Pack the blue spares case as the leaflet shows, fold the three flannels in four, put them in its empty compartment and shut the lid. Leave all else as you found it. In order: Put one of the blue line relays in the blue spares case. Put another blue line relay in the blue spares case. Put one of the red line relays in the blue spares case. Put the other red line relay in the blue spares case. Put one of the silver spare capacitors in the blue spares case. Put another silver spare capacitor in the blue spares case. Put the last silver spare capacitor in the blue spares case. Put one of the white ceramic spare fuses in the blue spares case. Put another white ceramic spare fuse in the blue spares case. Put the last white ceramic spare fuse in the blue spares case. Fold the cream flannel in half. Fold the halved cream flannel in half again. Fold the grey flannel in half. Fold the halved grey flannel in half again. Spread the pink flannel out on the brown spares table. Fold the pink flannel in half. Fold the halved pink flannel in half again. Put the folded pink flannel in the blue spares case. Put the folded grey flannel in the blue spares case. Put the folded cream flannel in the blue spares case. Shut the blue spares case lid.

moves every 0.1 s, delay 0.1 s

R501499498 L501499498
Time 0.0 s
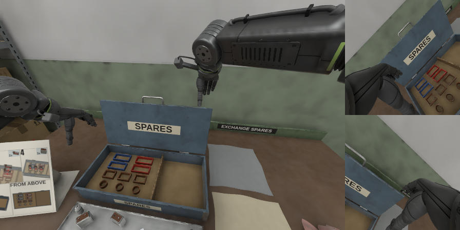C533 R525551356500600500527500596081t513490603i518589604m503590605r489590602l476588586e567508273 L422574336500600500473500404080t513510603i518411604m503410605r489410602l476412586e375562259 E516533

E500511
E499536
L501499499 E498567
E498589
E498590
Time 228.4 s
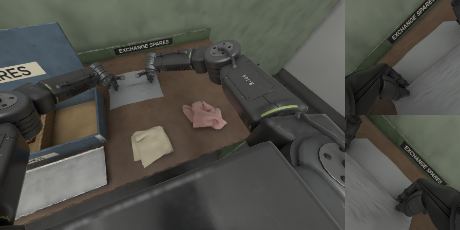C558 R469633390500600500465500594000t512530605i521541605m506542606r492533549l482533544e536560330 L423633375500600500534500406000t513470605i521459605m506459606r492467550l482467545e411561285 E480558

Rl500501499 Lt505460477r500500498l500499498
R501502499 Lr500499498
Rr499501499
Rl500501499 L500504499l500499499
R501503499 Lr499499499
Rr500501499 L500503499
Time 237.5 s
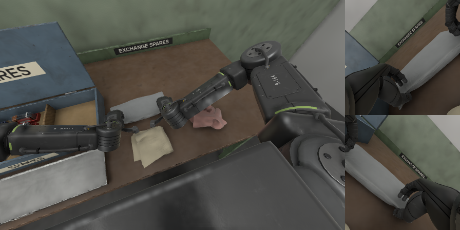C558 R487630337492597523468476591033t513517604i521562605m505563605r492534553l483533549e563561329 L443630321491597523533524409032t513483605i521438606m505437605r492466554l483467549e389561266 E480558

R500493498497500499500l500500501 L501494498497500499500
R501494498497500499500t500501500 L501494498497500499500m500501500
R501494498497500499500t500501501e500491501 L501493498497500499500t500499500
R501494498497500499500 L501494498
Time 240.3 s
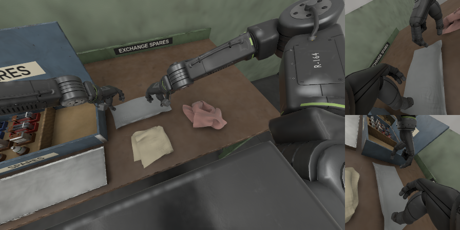C558 R482613335499600501410498544041t513513605i520566605m505566605r492534555l482532550e572537326 L441614334500600501459501409041t513487605i520434606m505434605r492466555l482467550e387537262 E480558

R494494499499479499500e495496501 L499494514499522500500
R494495499499481499500e497499501 L499495511499519500500
R496496499500485500500e499503501 L500496508500515500500
R497497498500489500500e500505501 L501496505500511500500
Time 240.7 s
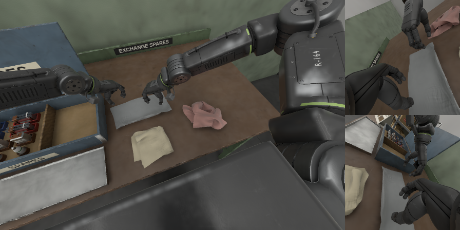C558 R480612335500600500402500522041t513513605i520566605m505566605r492534555l482532550e570535326 L440612339500600500439500421041t513487605i520434606m505434605r492466555l482467550e388538264 E480558

R498497498500494500500
R499498498 L501498501
L501499500500501500500
L500500499
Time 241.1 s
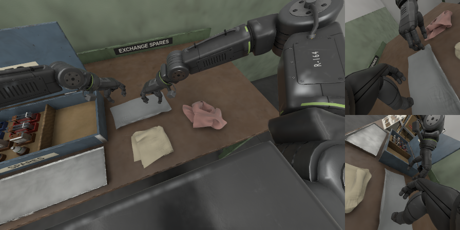C558 R479611335500600500401500515041t513513605i520566605m505566605r492534555l482532550e570536326 L440611341500600500433500426041t513487605i520434606m505434605r492466555l482467550e388541265 E480558

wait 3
R501500499
R501501499
hold
hold
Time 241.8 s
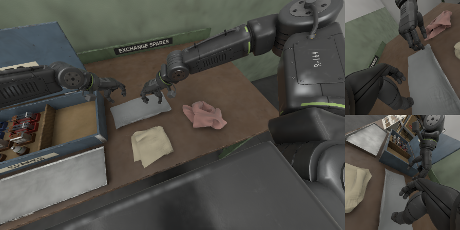C558 R479611335500600500401500515041t513513605i520566605m505566605r492534555l482532550e570536326 L440611341500600500433500426041t513487605i520434606m505434605r492466555l482467550e388541265 E480558

hold
R498501498500497500500 L503501501500502500500
R495503498500493500500 L506504503500505500500
R491506497500488500500 L510507506500509500500
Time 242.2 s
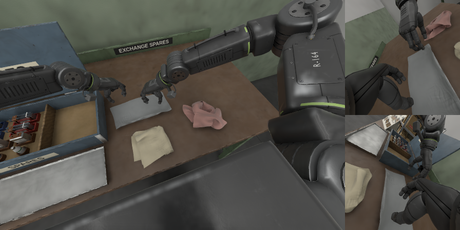C558 R479611335500600500401500513041t513513605i520566605m505566605r492534555l482532550e570537326 L441611341500600500432500427041t513487605i520434606m505434605r492466555l482467550e388541265 E480558

R488509498500485500500 L514510509500513500500
R485511497500482500500 L517513511500516500500
R483513497500479500500 L519514513500517500500
R482514496500478500500 L519515512500518500500
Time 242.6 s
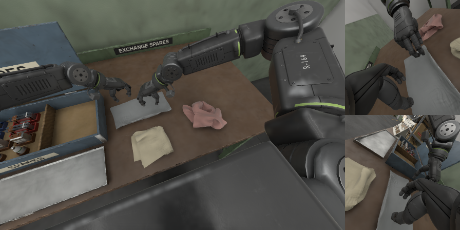C558 R475615335500600499400500496041t513513605i520566605m505566605r492534555l482532550e566540328 L445615344500600499422499437041t513487605i520434606m505434605r492466555l482467550e391547269 E480558

R483515496500477501500 L518515511501518499500
R483518495500479501500 L517520509501515499500e520523517
R483523495500482501500 L516525508501511500500
R484527495501486501500 L514528506500508500500
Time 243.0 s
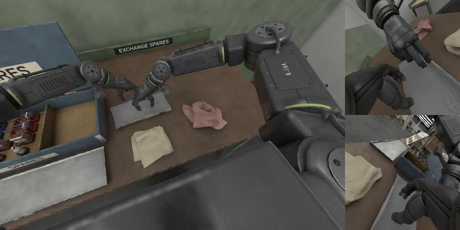C558 R469620334500600499404500472041t513513605i520566605m505566605r492534555l482532550e560549330 L451621348500600500412500453041t513487605i520434606m505434605r492466555l482467550e397555275 E480558

R487529495501491500500e478522501 L512528504500505500500
R491526496501494500500e483518500 L508523502500503500500
R493520496501496500500e486512500 L506517500501502500500
R496512497e494510499 L503509499
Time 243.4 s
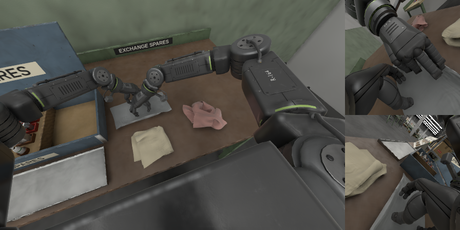C558 R465629332500600500408500461041t513513605i520566605m505566605r492534555l482532550e553557330 L455630350500600499409500459041t513487605i520434606m505434605r492466555l482467550e403562278 E480558

Re497507499 L502504499
hold
R501500499
hold
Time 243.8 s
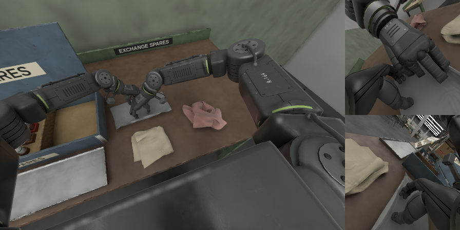C558 R464632332500600500408500460041t513513605i520566605m505566605r492534555l482532550e552560330 L455632350500600500409500459041t513487605i520434606m505434605r492466555l482467550e404564279 E480558

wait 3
R500498500
hold
hold
R500499499
hold
hold
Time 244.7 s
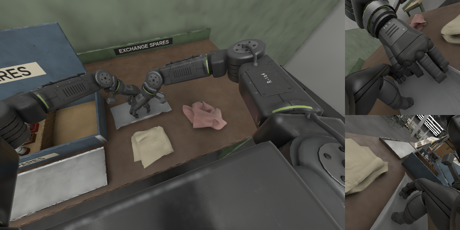C558 R464632332500600500408500460041t513513605i520566605m505566605r492534555l482532550e552560330 L455632350500600500409500459041t513487605i520434606m505434605r492466555l482467550e404564279 E480558

R500500499
R500501499 L500501499
R500502499 L500502499
R500503499 L501503499
R500503499 L501503499
R501503499 L501503499
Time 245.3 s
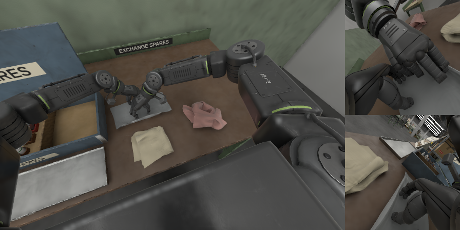C558 R464633332500600500408500460041t513513605i520566605m505566605r492534555l482532550e552560330 L455633350500600500409500459041t513487605i520434606m505434605r492466555l482467550e404564279 E480558

R501503499 L500503499
R501504499 Lm500500501
hold
hold
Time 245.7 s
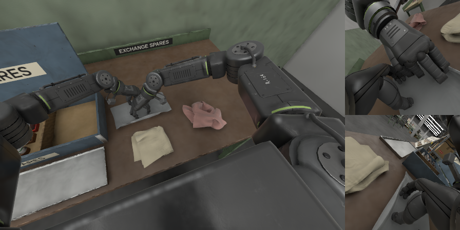C558 R464633333500600500408500460041t512513605i520566605m505566605r492534555l482532550e551561330 L455633350500600500409500459040t513488604i520435606m505434605r492466555l482467550e404565280 E480558

R500503499 L500502499
R500502499
L500503499i500499499
Rt500500499m500499501
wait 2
Ri500499500m500499500 Li500500501m500500501
Rt500505500i500495500m500495500 L500502499t500495500i500504501m500505500
hold
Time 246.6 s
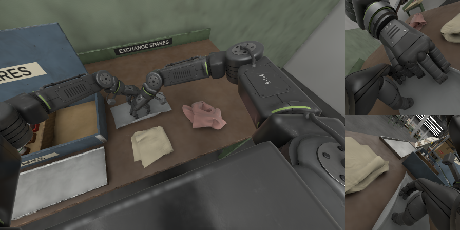C558 R464633333500600500408500460040t513513604i520565605m505565605r492534555l482532550e551561330 L455633350500600500409500459041t513488604i520434605m505435605r492466555l482467550e404565280 E480558

R501503499i500495500m500495500 Li500505500m500505500
Rt500504501i500495500m500495500 Lt500495500i500506500m500505500
Ri500495500m500495500 Lm500505500
R502502500t500504500i500495500m500495500 Lt500495500i500506500m500505500
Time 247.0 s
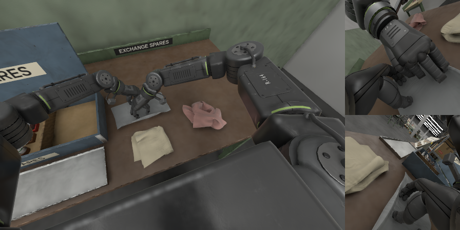C558 R464633333499600500408500460031t512516605i520560605m505560605r492534555l482532550e551561330 L455633350500600500409500459031t513484605i520440606m505440605r492466555l482467550e404565280 E480558

Rt500506500i500495500m500495500 Lt500495500i500506500m500505500
Rt500506500i500495500m500495500 Lt500495500i500507500m500505500
R500503499i500495500m500495500 Lt500494500i500508499m500505500
Rt500506500i500494500m500495500 Lt499494500i500509499m500505500
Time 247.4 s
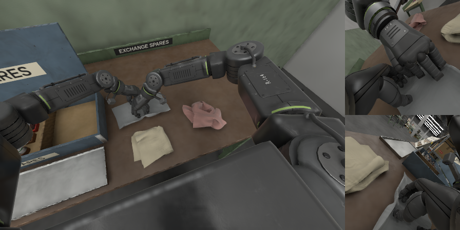C558 R464633333500600500408500460023t512520605i520555605m505555605r492534555l482532550e551561330 L455633350500600500409500459025t513481605i520443606m505445605r492466555l482467550e404565280 E480558

Rt500507500i500494500m500495500 Lt499494500i500503499m500505500
R501502499t500508500i500494500m500495500 Lt499499500m500505500
Rt501508500i500494500m500495500 Lm500506500
R501503499t501508499i500494500m500495500 Lm500506499
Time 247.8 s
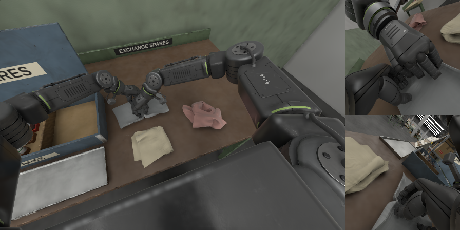C558 R464633333500600500408500460012t512524605i520548606m505550606r492534555l482532550e551561331 L455633350500600500409500459017t513479605i520448605m505450606r492466555l482467550e404564280 E480558

Rt501509499i500493499m500494500 Lt499499499m500506499
Rt501509499i500492498m500494500 L499502499m500506499
Rt501504499m500494500 Lm500506499
Rt501505498m500495499 Lm500506499
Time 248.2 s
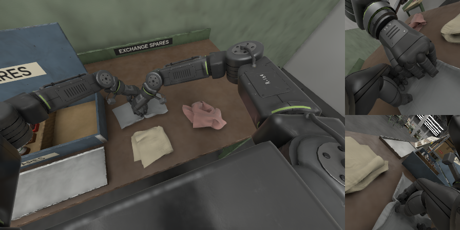C558 R464633333500600500408500460001t512529606i521542606m505543606r492534555l482532550e551561331 L455633350500600500409500459016t514480605i520448605m506455606r492466555l482467550e404564280 E480558

R501503498t502521493i496491496m499492495r500500499l500500499 Lm499506499
Rt504534485i494486493m498487491r500500497l500500498 L499503499t499490498i499503499m499504498
Rt506542477i492482490m498483488l501500498 Lt501476493i498510497m498510494r500500498l500500498
Ri493481490l501500498 Lt502465485i497516493m498515489
